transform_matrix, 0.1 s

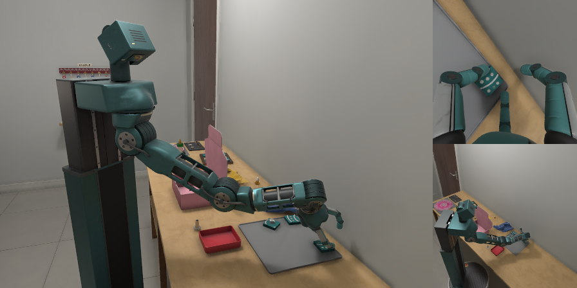R 664 296 859, 47 46 -76, 88 -36 33, 66, tips 0 -42 152, 36 21 152, -36 21 153. Base. Camera 751 -601 1420, -50 82 -29, 85 52 2
matrix: 0.121 0.875 0.468 0.664 0.814 -0.357 0.459 0.296 0.569 0.326 -0.755 0.859; gripper: 0.066; thumb: 0.000 -0.042 0.152; index: 0.036 0.021 0.152; middle: -0.036 0.021 0.153
base: 0.000 0.000 0.000

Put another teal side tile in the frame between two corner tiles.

matrix: 0.121 0.875 0.468 0.665 0.813 -0.358 0.459 0.295 0.569 0.325 -0.755 0.843
